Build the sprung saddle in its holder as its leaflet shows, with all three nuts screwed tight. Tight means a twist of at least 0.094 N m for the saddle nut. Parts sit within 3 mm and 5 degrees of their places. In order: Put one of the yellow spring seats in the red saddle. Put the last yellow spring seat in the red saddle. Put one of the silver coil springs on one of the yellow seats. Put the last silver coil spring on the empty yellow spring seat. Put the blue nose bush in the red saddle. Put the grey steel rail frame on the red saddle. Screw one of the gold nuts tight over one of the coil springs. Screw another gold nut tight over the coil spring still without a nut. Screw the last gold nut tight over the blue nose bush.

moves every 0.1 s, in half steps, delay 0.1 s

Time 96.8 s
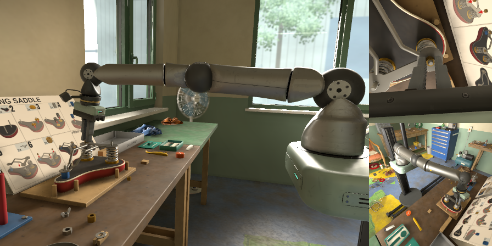C508 R414549454487599505418486556012e512491444

R499500498498540501500
R499500498498556501500
R499500498498560501500
R499500498497552502500
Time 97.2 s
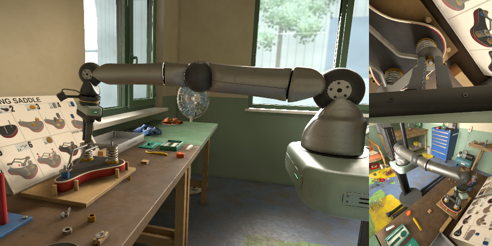C508 R414549454488599508440487579013e511490442

R499500498498538501504
R499500498501524502500
R497500499501512502500
hold
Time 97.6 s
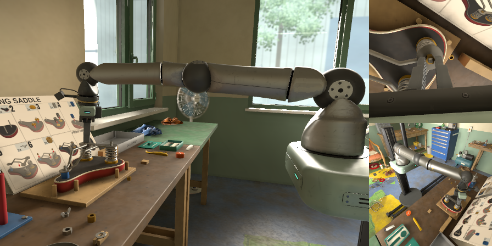C508 R414549454490599510466487593014e510490439

hold
hold
hold
R497500499500498500515
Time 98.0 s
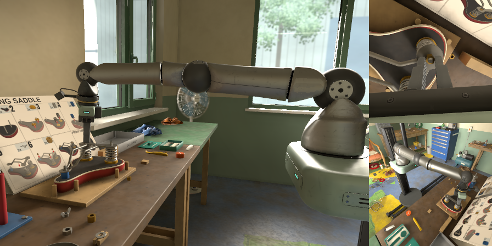C508 R414549454490599510468487594014e510491438

R497500499500498500505
hold
hold
R501500502
